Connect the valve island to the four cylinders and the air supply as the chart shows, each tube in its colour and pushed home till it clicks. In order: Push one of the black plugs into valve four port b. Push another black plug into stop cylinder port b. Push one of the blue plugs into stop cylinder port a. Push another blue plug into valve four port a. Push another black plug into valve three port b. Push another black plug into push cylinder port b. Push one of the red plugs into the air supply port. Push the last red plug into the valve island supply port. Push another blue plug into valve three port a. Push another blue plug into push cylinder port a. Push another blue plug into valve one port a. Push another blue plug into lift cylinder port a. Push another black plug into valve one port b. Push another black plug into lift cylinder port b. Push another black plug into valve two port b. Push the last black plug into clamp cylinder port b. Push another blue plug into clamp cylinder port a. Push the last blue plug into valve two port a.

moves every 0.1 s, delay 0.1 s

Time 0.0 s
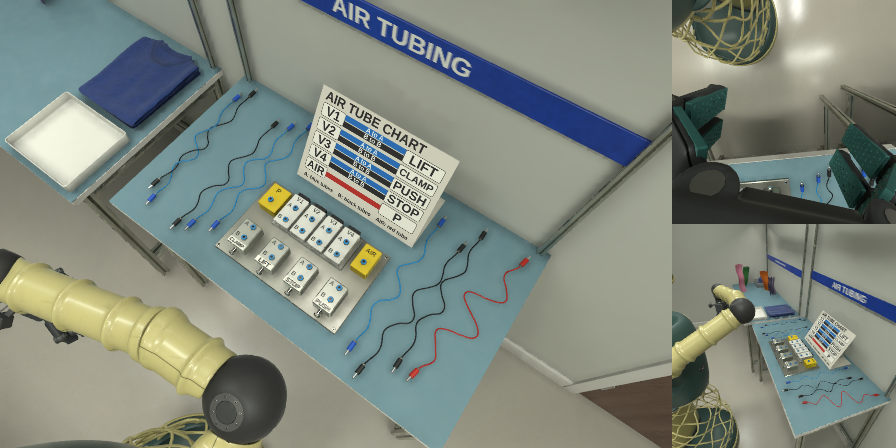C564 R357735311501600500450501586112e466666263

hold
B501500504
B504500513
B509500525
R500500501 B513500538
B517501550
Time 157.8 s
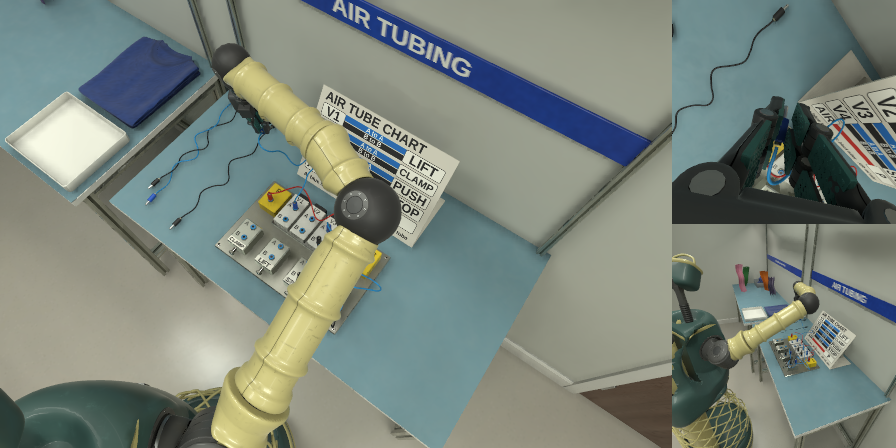C564 R449738436512599507598489486012e513669336

R504488437484510510500
R508491437483511509500e534509474
R510492438481512509500
R513495440479514509500
R516497441477515509500
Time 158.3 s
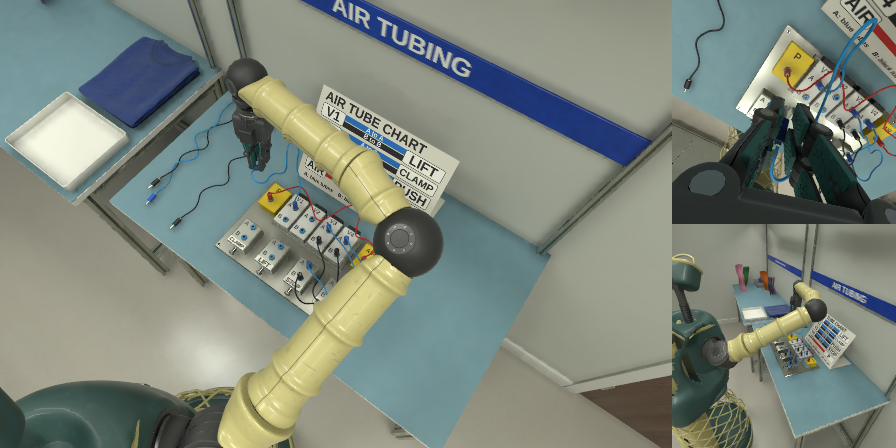C564 R452731399492596475594499467012e533672319

R519504445475515510500
R521514452475515511500
R518531464476513512500
R514545476479510513500
R508552488484506512500e516539499
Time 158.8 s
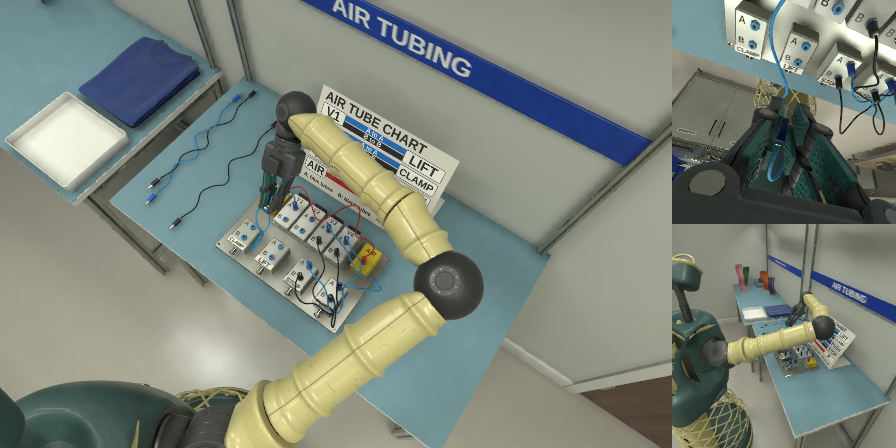C564 R461740374464575444583498444012e549688307

R504552496490504509500
R502542500495502505500
R500530501
R499517500500500501500
R499508499
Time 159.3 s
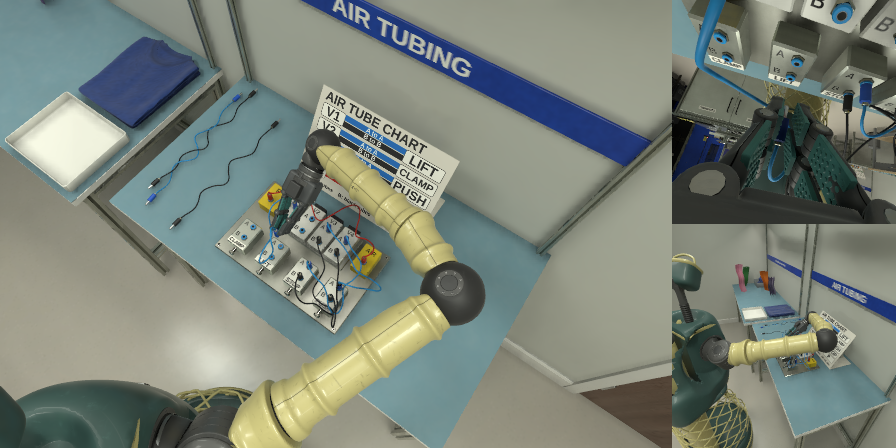C564 R463761373453561437580500440012e551698309

hold
R499500500
hold
hold
R499507500
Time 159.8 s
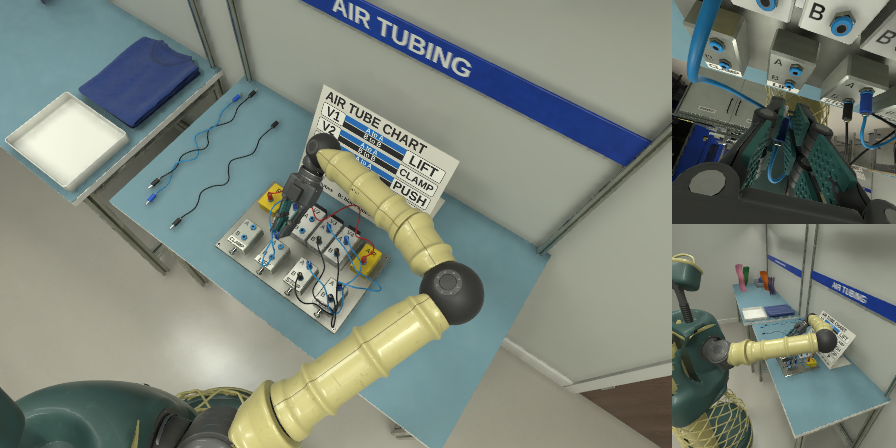C564 R463763373452561437580500440012e551699310

R500514500
R500518500
R500518500
R499515500
R499511500
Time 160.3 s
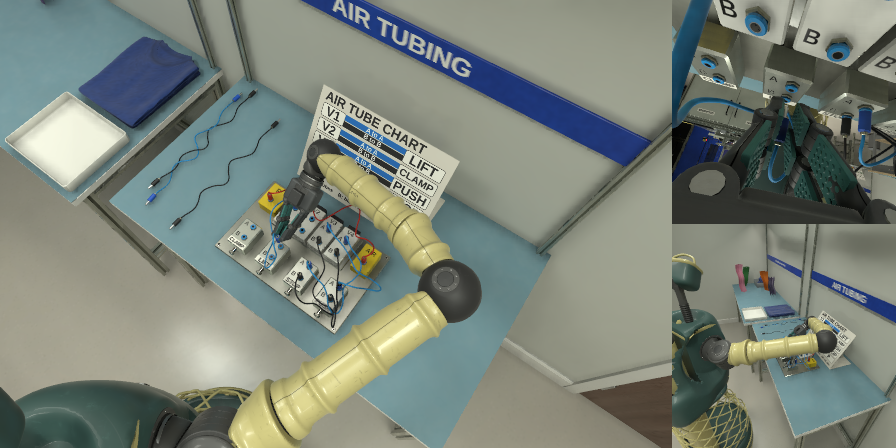C564 R463771373452561437580500440012e550701312

R499508500
R500507499
R500506499
R499505500
R499503500
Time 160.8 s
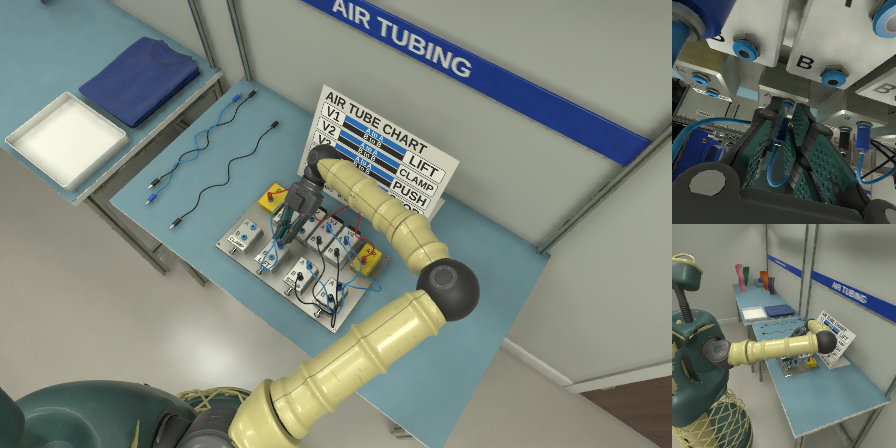C564 R463775373452561437580501440012e550702312

hold
hold
hold
R499504500
R499507500
R499509500
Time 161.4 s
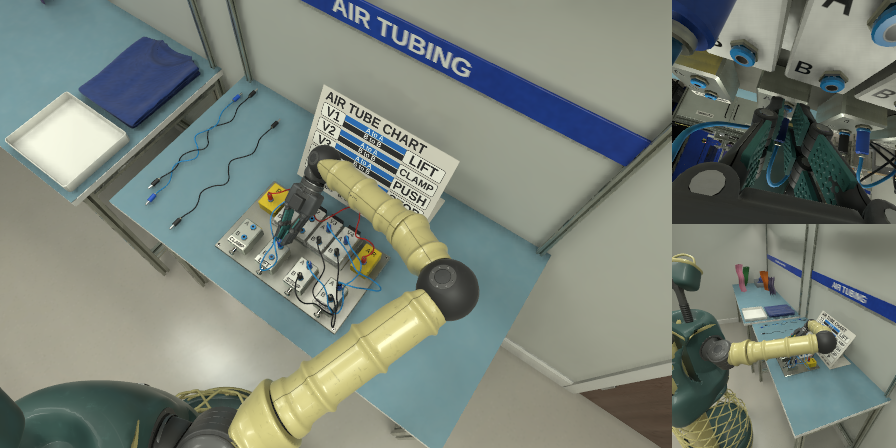C564 R463776373452561437580500440012e550703313

R499510500
R499510499
R499509499
hold
hold
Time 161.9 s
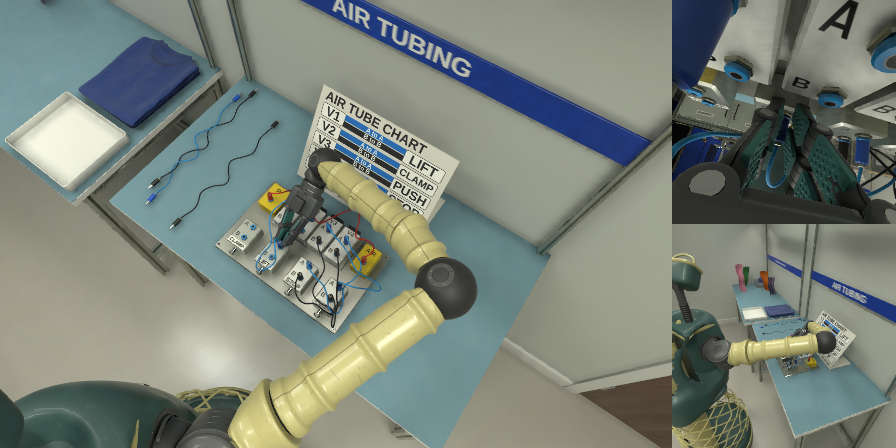C564 R463779373452560436580501440012e550704314

hold
R499503500
R499500500501501498514
R499499500501501498510
R499499500501500499500
hold
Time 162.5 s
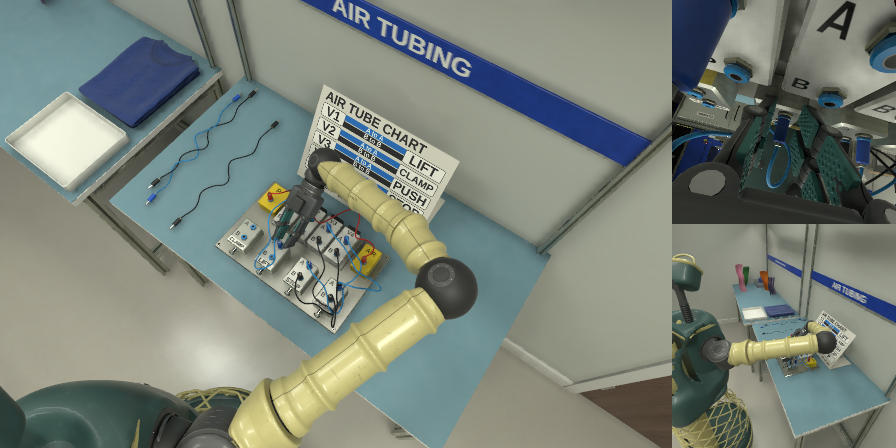C564 R463779373452561436580500440022e550703313

R500498500
R501493501
R501485502e502498496
R502467503501500499500e503492492
R503450504502500498500e502484490
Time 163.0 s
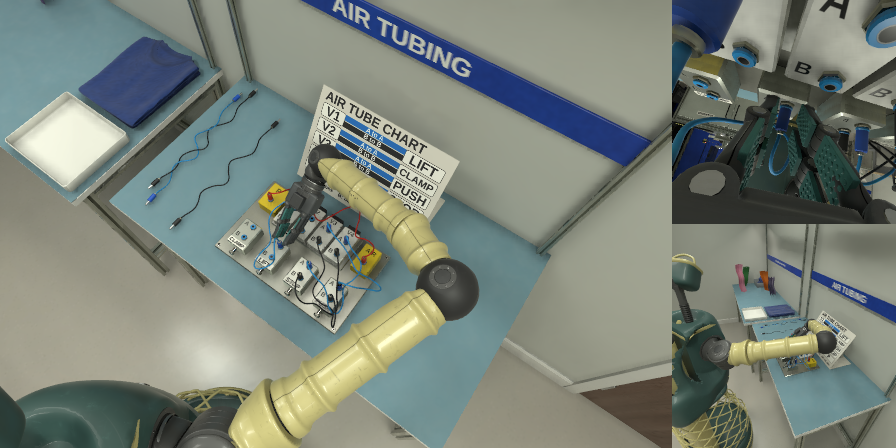C564 R464772374453561437580500440022e550701312

R501440503504499497500e501478489
R499438500506499495500
R496439498509499492500
R493441499512500488500
R491449511517502483500
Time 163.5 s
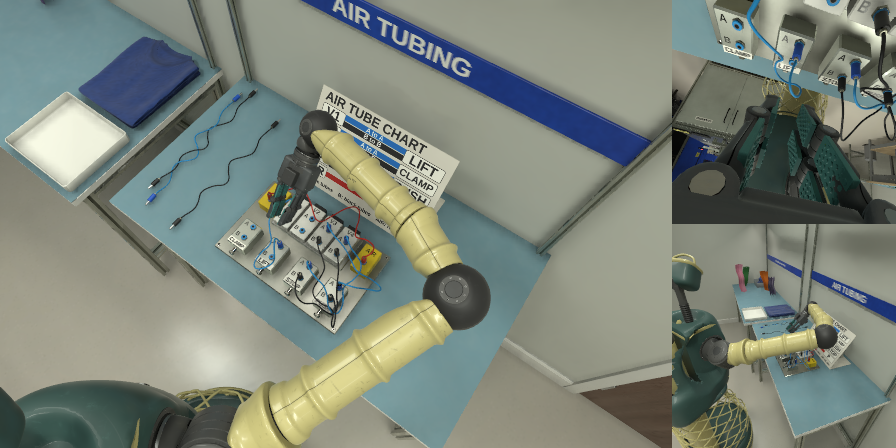C564 R464742374460573445580499440023e551691306

R491461526520503480500
R493476541521504479500e474464512
R494489551521504479500e469468519
R493498557521503479500e465469523
R490502558522501479500e462471525
